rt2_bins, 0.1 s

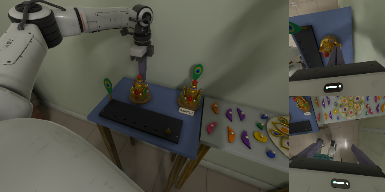R 404 -175 362, 0 0 -100, 0 -100 0, 128. L 534 378 78, 0 0 -100, 96 28 0, 2. Base. Head 38 43. Camera 135 52 438, 58 46 -68, 62 -78 0

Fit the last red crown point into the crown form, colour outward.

0 128 128 128 128 128 128 0 128 128 127 128 128 128 254 128 128 128 128 128
